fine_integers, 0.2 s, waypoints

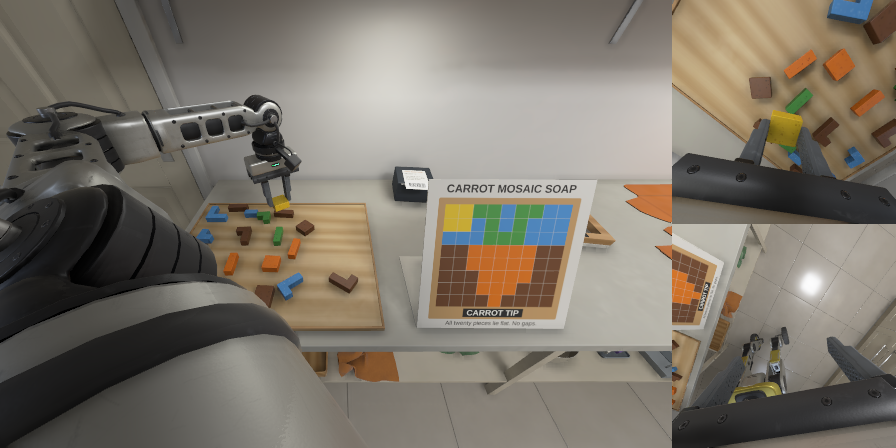R 366 -255 394, 0 0 -100, 0 -100 0, 110. L 319 543 126, 0 0 -100, -99 15 0, 38. Base. Head 49 42. Camera 95 63 496, 49 56 -67, 75 -66 0
36558,-25535,39354,-31415,8,-25,11000,31916,54313,12600,20483,-23777,-18,3794,0,0,0,8505,7343

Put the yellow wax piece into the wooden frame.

36629,-25506,39275,-31414,12,-7,11000,32048,54342,12589,20487,-23779,-29,2795,8645,-945,-2308,8486,7344
